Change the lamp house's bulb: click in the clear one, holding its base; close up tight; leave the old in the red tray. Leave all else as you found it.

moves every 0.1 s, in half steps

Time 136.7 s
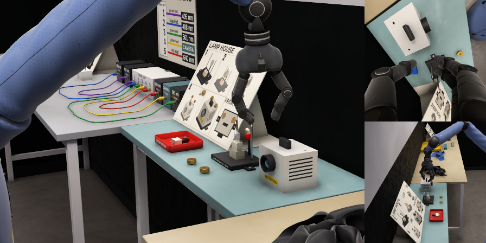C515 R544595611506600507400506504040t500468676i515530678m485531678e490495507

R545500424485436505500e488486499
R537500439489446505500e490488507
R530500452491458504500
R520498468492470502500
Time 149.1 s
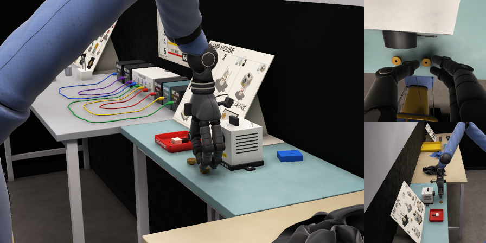C515 R506626621499600500538500408025t500475676i515523678m485523678e485488523

R496522502
R496516502
R496508502
hold
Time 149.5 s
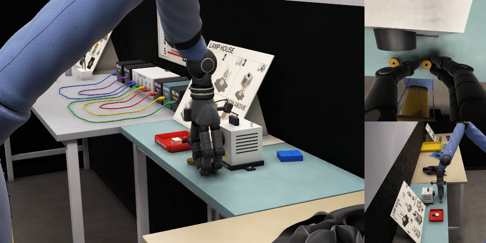C515 R506629621500600500538500408025t500475676i515523678m485523678e486490524

hold
R498498501t500507500i500492500m500492500
R498496501t500501500i500499500m500499500
Rt500503499i500496499m500497499
Rt500505498i500496498m500496498
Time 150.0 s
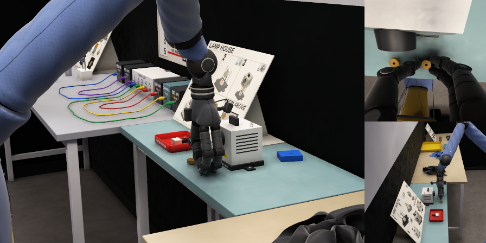C515 R506629621500600500538500408018t500479676i515520678m485520677e486490524

Rt500504499i500496499m500496499
R496496502t500502500i500498500m500498500
R496486502t500502500m500497500
R498476501t500503499
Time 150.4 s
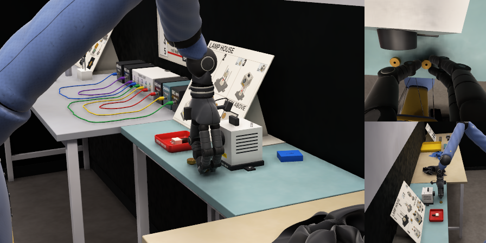C515 R506628621500600500538500408016t500480676i515518678m485519678e486489524

R498464501t500504499i500498499
R498450501i500497499m500496499
R496428502e469468486
R498410501t500504499e460460486
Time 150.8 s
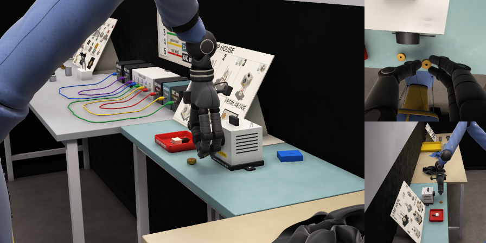C515 R506616621500600500538500408015t500480676i515518677m485518678e481484521

R498400501e457458485
R504398503500498500500t500505498i500497499m500496498e457460490
R526412512500490500500t500506498i500496499m500495498
R552430524497482499500m500494498
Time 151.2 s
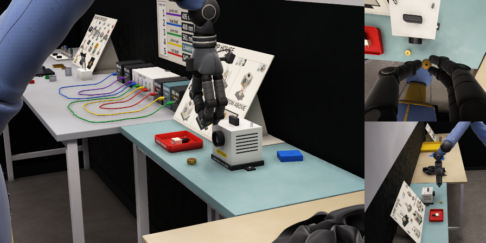C515 R510596622500600501543501410014t500481676i515517677m485518678e472475519

R577460534497474499500
R588486539500468500500t500506498i500496499e527524556
R592498537500468500500e535534557
R586500534499470498500e533536557
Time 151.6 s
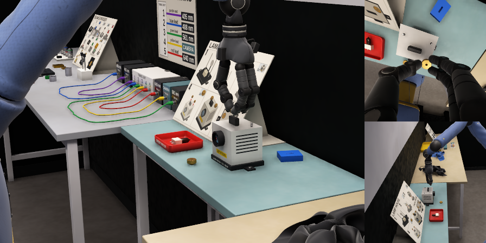C515 R529593630499600500562501422014t500481676i515517677m485518678e474478530

R565508528498476496500e535538545
R543518519501484497500
R521522510501492497500
R506518504
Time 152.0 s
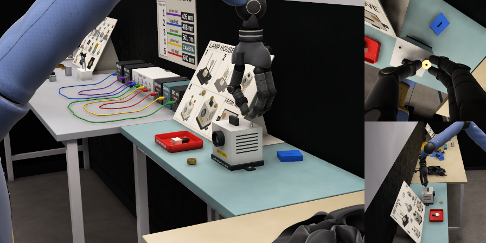C515 R538597633499600500570500428014t500481676i515517677m485518678e480484537

R499508503
hold
R496498502
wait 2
R496502500
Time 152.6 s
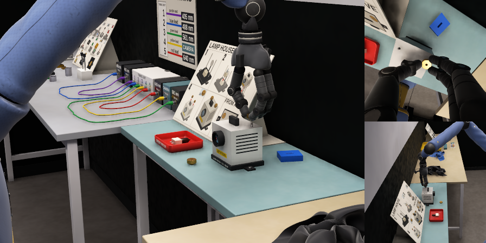C515 R538598633500600500570500428014t500481676i515517677m485518678e480484537

R493506499
R496508500
R496508502
R496508502
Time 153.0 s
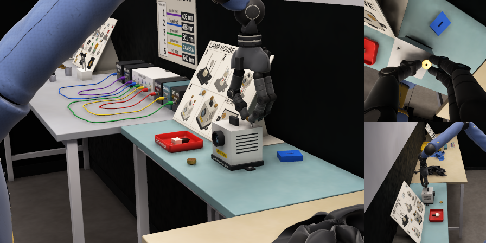C515 R537600633500600500570500428014t500481676i515517677m485518678e481485537

R496508502
R497508499
R497508499500502500500
R498504501500518500500
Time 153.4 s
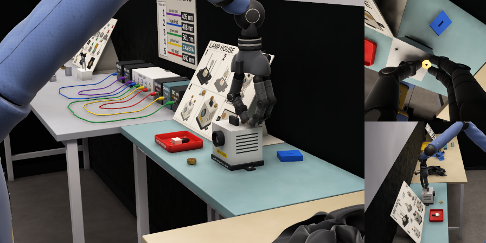C515 R537602633500600500569500428014t500481676i515517678m485517677e482486537

R496500502500536500500
R498498501500556500500
R498498501500570500500
R498500501500574500500
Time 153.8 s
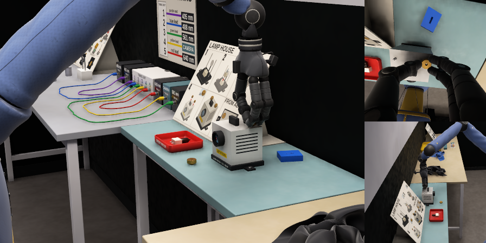C515 R538602633500600500538500407013t500481676i515517677m485517677e486490535

R498498501500574500500
R498498501500576500500
R498498501500576500500
R498498501500576500500e520526499
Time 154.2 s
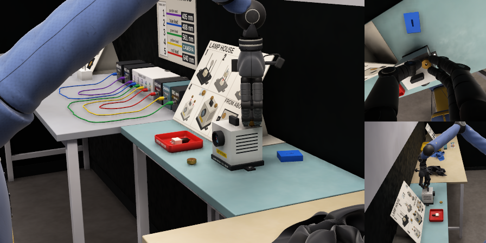C515 R538602633500600500483500401013t500480676i515517677m485517677e491495533

R498500501500574500500
R498498501500574500500e508510503
R498498501500570500500e499500507
R497498504500556500500
